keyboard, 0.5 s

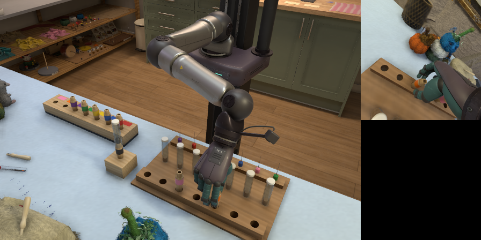R 96 594 499, 0 100 1, -51 0 -86, 31, tips 15 22 124, 24 69 125, 6 68 125, -10 40 66, -21 39 59. Base. Camera 666, 1 58 81, 100 -1 0

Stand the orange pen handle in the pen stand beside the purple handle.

> x17 thumb 0 8 0 index 0 -7 0 middle 0 -8 0
